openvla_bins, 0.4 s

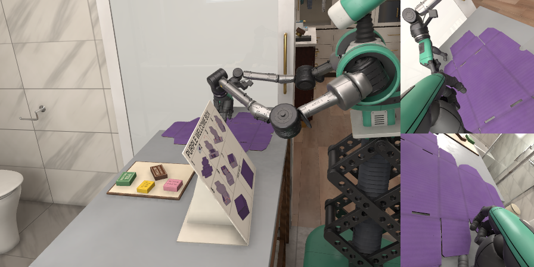R 118 -82 1862, 0 95 32, -75 21 -63, 29, tips 16 16 107, 16 77 107, 6 44 74, -10 40 66, -21 39 60. L 113 -57 1579, 1 94 33, -31 32 -89, 55, tips 15 1 124, 15 -94 125, 6 -44 74, -10 -40 66, -21 -39 60. Base. Camera 645, -8 -92 -38

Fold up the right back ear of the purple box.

128 128 128 128 128 128 78 128 128 128 128 128 128 128 128 128 128 128 128 128 128 128 133 163 138 128 158 141 145 128 128 128 128 128 128 128 128 128 128 128 128 128 128 128 128 128 128
